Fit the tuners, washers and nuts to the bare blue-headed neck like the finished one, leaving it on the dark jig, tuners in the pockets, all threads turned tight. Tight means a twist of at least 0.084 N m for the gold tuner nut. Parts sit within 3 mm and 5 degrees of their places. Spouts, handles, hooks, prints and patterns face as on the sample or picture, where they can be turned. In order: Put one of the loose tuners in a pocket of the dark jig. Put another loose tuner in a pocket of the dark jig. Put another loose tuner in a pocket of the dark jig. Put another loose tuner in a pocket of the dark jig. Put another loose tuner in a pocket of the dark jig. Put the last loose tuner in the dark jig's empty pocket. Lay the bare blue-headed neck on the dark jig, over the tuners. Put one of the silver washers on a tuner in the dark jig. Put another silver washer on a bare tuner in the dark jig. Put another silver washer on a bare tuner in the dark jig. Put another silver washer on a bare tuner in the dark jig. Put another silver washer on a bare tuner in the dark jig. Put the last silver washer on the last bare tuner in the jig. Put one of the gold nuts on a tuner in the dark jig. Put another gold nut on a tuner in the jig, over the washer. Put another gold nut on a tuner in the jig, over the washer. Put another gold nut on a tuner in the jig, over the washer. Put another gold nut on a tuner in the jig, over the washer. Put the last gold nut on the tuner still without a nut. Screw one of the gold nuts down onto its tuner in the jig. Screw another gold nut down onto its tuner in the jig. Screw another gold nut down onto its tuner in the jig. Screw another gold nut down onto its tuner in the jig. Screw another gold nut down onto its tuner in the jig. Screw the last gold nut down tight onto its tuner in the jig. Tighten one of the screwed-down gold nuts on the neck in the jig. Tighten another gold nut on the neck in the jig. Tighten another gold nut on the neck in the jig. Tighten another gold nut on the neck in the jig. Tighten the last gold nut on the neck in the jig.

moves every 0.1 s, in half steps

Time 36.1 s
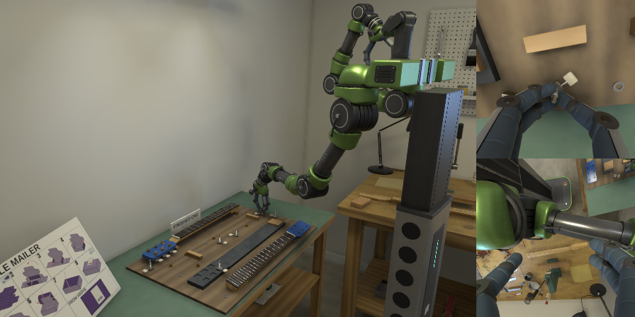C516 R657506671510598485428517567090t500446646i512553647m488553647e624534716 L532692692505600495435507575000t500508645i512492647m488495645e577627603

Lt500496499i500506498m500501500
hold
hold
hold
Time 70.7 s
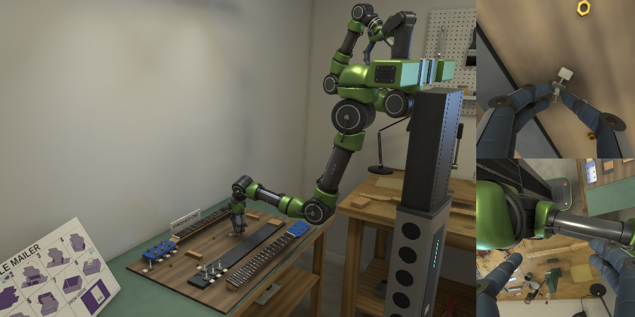C516 R657506671510598485428517567090t500446646i512553647m488553647e623534716 L501692633503600494457507590014t500516645i512485646m488485647e578639571

L501500498
Lt500496500i500504500m500504500
Lt500495500m500505500
Lt500495500i500505500m500505500
Lt500495500i500505500m500505500
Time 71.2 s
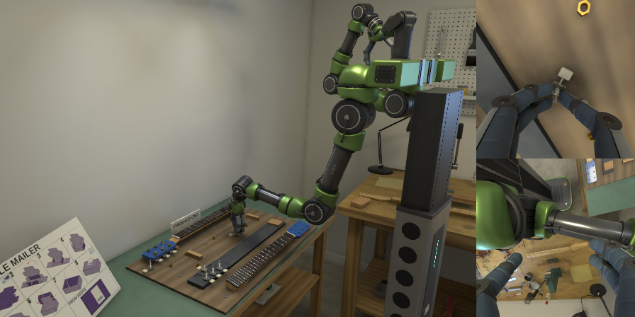C516 R657506671510598485428517567090t500446646i512553647m488553647e623534716 L501692633503600494457507590006t500512646i512488646m488489647e578639571

Lt500495500i500505500m500505500
Lt500495500i500505500m500506500
Lt500498499i500502499m500501499
Lt500496497i500504497m500502498
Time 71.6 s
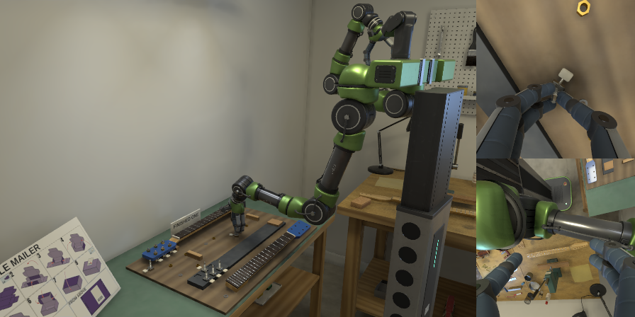C516 R657506671510598485428517567090t500446646i512553647m488553647e623534716 L501692633503600494457507590000t500509646i512491647m488495647e578639571

hold
Lt500495498i500506498m500503499
hold
hold
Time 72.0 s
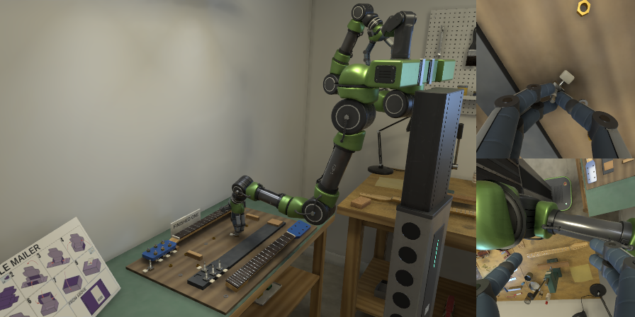C516 R657506671510598485428517567090t500446646i512553647m488553647e623534716 L501692633503600494457507590000t500507645i512491647m488496645e578639571

hold
hold
Lt500498499i500503499
Lt500500499i500500499m500499500
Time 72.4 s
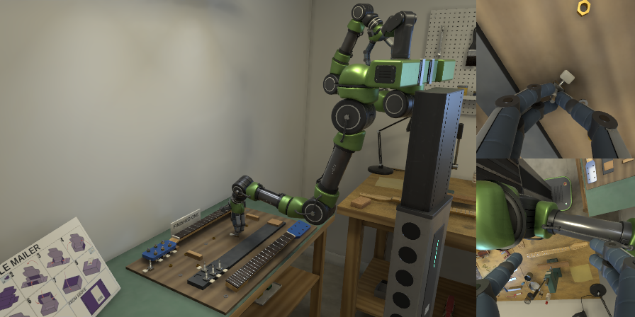C516 R657506671510598485428517567090t500446646i512553647m488553647e623534716 L501692633503600494457507590000t500508645i512491647m488497645e578639571

Lt500502500i500498500m500498500
Lt500503500i500497500m500497500
Lt500504500i500496500m500496500
Lt500505500i500495500m500492501
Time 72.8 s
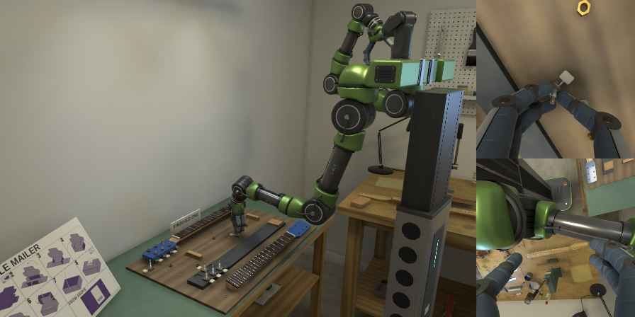C516 R657506671510598485428517567090t500446646i512553647m488553647e623534716 L501692633503600494457507590004t500512645i512487647m488493645e578639571

Lt500505501i500497500m500492501
hold
hold
Lt500501500m500498501
L501492498
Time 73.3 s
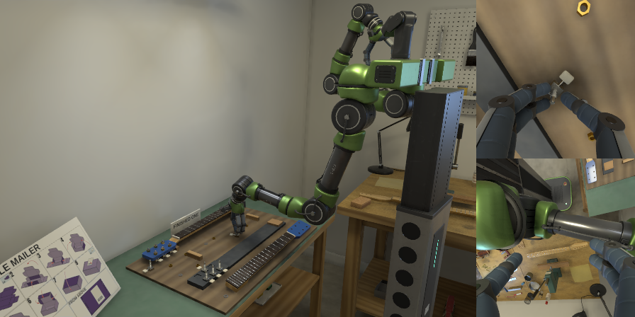C516 R657506671510598485428517567090t500446646i512553647m488553647e623534716 L501692633503600494457507590013t500516646i512485647m488486647e578639571

L501482498m500499500
L501464498
L501444498
L501442498
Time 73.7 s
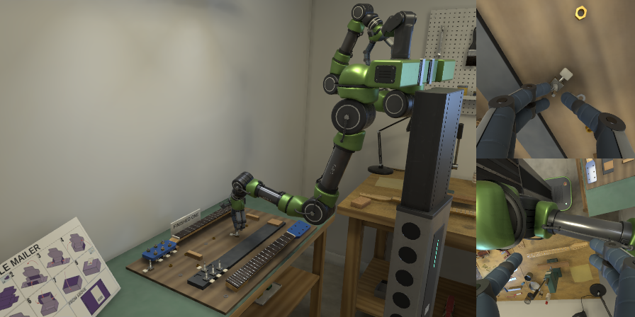C516 R657506671510598485428517567090t500446646i512553647m488553647e623534716 L501687633503600494457507590013t500516645i512485647m488485646e578639571

L501456498
hold
hold
hold
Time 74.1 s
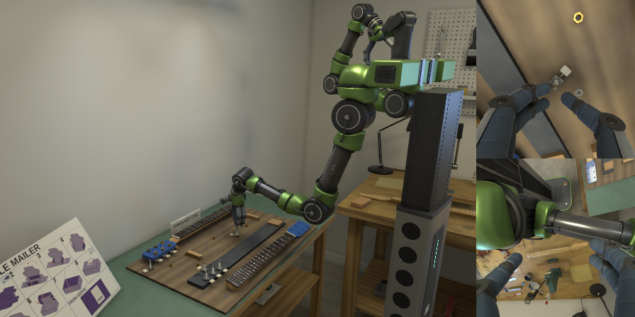C516 R657506671510598485428517567090t500446646i512553647m488553647e623534716 L501683633503600494457507590014t500516645i512485647m488485646e577639572

hold
L504500498500510500500
L505500496500520500500
L506500495500526500500
L506500495500526500500
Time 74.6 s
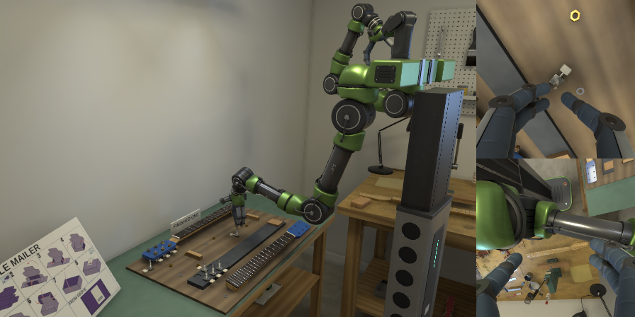C516 R657506671510598485428517567090t500446646i512553647m488553647e623534716 L502683633503600493464507593014t500516645i512485647m488485646e577639571

L505498496500520500500
hold
hold
hold
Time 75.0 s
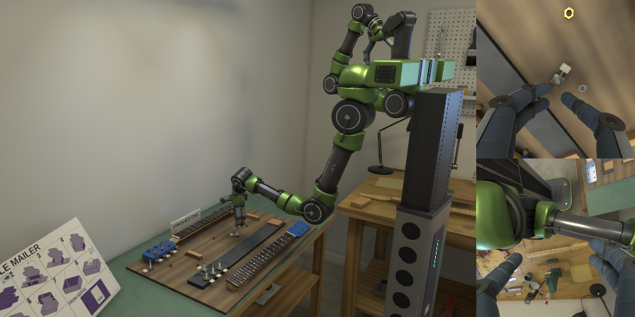C516 R657506671510598485428517567090t500446646i512553647m488553647e623534716 L502683633502600493472507596014t500516645i512485647m488485646e577639571

L502500497
hold
L502502497
L501514498
L502530497502502501500
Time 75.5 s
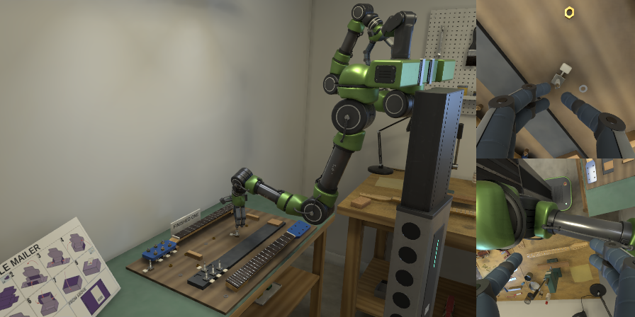C516 R657506671510598485428517567090t500446646i512553647m488553647e623534716 L502684633502600493472507596014t500516645i512485647m488485646e577639571

L502542497
L502546497
L501538498
L501530498
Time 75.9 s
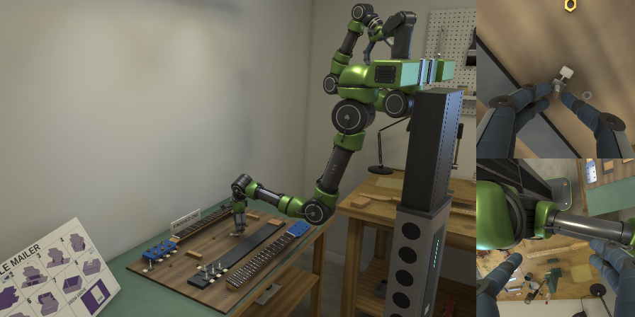C516 R657506671510598485428517567090t500446646i512553647m488553647e623534716 L503691633502600493473507596014t500516645i512485647m488485646e578639571

hold
hold
hold
hold
Lt500495500i500506500m500504500
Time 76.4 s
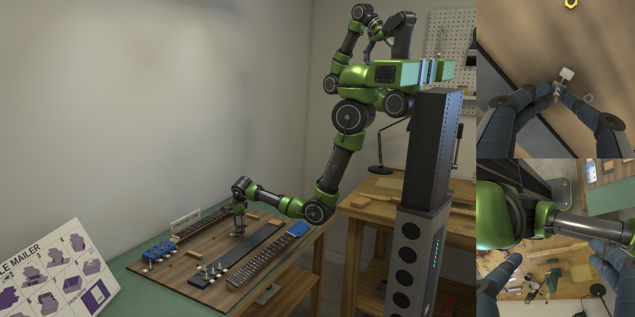C516 R657506671510598485428517567090t500446646i512553647m488553647e623534716 L503692633502600494473507596014t500516645i512485647m488485646e578639570

hold
Lt500495500i500506500m500504500
Lt500495500i500506500m500505500
Lt500495500i500506500
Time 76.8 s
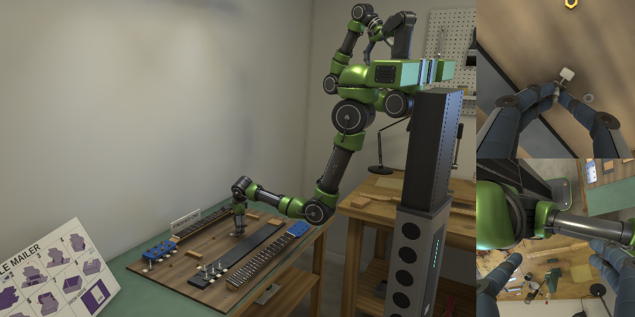C516 R657506671510598485428517567090t500446646i512553647m488553647e623534716 L503692633502600494473507596003t500510646i512491647m488490646e578639570

Lt500500499i500501499m500505500
Lt500501499m500505500
Lt500495498i500506498m500501499
Lt500492498i500507498m500502499
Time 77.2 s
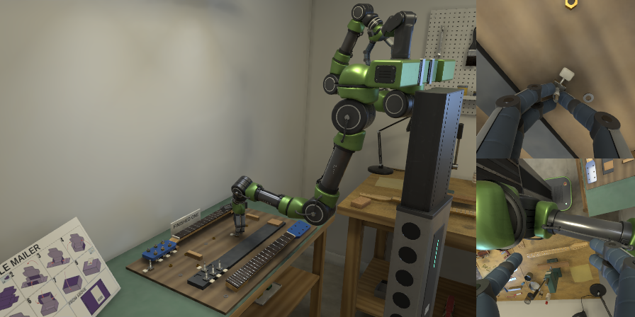C516 R657506671510598485428517567090t500446646i512553647m488553647e623534716 L503692633502600494473507596000t500510645i512491647m488495646e578639570

Li500507498m500501499
Li500508497
Lt500495498
Li500508497
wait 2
